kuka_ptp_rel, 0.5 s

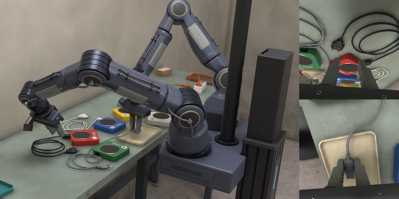R joints -22 48 8 114 -42 36 -18, 368 -23 46, 0 0 -100, 99 -11 0, 18. L joints 35 52 28 72 -9 67 -106, 543 264 90, -5 -57 -82, 100 -8 0, 34. Torso joints 526. Camera -495 1577 813, 43 -84 -33, -88 -47 6

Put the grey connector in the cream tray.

R: PTP_REL {A1 -2.92, A2 5.15, A3 -2.02, A4 -1.77, A5 -1.62, A6 -3.35, A7 4.10}
R: GRIP(0.0)
